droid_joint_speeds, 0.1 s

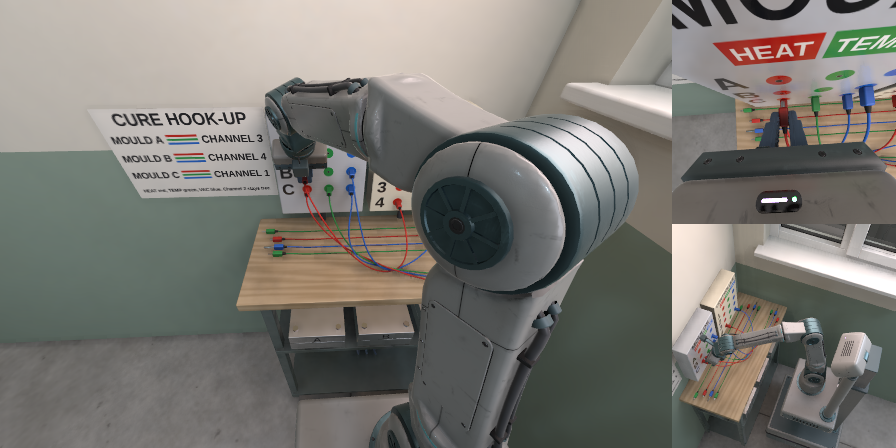R joints -10 7 19 94 -19 55 36, 554 193 222, 49 0 -87, 0 -100 0, 13. Torso joints 319. Base. Camera 8 146 539, 76 -4 -65, -6 -100 0

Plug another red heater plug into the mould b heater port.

[-0.01, 0.16, -0.01, -0.19, -0.03, 0.09, 0.02, 1.00, 0.000, 0.000, 0.000, 0.00]
